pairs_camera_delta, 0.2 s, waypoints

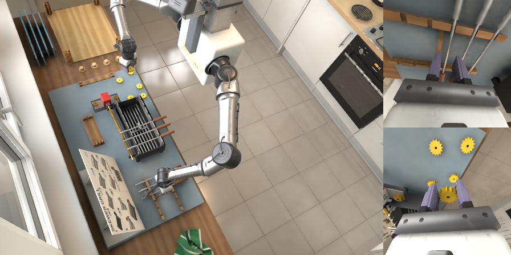R -369 -352 1800, -15 46 87, 53 -71 47, 38. L -152 313 1599, -16 46 87, -46 -82 35, 27. Base. Camera 2454, 16 -46 -87

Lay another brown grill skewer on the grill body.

R: position x=+0 y=+0 z=+0 grip=-10 | L: position x=-2 y=+4 z=+8 | base forward=+0 left=+0 turn_left=+0.0
